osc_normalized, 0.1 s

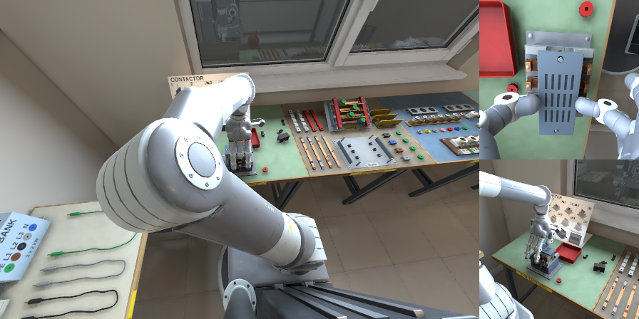R 453 131 137, -2 0 -100, -100 -5 2, 43, tips 0 -35 158, 30 95 176, 0 31 161, -30 95 176. Base. Head -3 56. Camera 11 152 702, 56 -3 -83, -6 -100 0

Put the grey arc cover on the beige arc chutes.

[0.001, -0.003, -0.015, 0.000, 0.000, 0.000, 0.63, 0.000, 0.000, 0.000, 0.000, 0.000, 0.000, 0.000, 0.000, 0.000, 0.000, 0.000, 0.000, 0.000, 0.000, 0.000, 0.000, 0.000]
